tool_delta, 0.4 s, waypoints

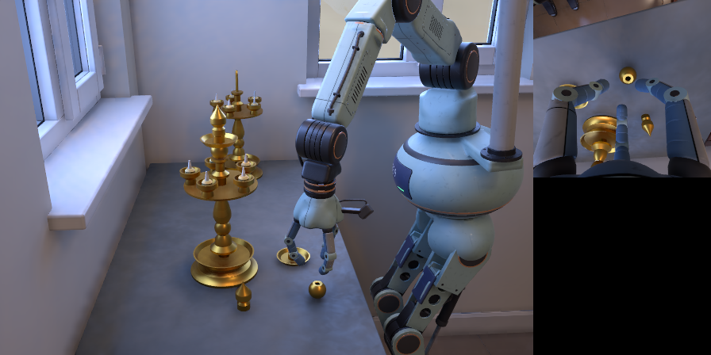R 96 570 921, -1 100 1, -62 1 -79, 44, tips 0 -30 146, 26 15 147, -26 15 147. Base. Camera 648, 0 39 92, 100 1 0

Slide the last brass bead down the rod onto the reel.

R509506514499501499499t500499500i500500500m500500500
